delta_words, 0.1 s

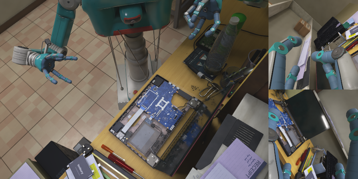R -344 610 429, 93 7 -35, -32 -24 -92, 126, tips 0 -73 123, 72 0 123, 0 72 123, -72 0 123. L 133 422 422, -57 7 -82, -82 5 57, 38, tips 0 5 116, 35 0 127, 0 -46 126, -35 0 127. Camera 870, -9 88 47, 99 10 0

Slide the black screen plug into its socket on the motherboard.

R tipaway 0 L right 0 close 20t500483486i489500499m500505499r511500499
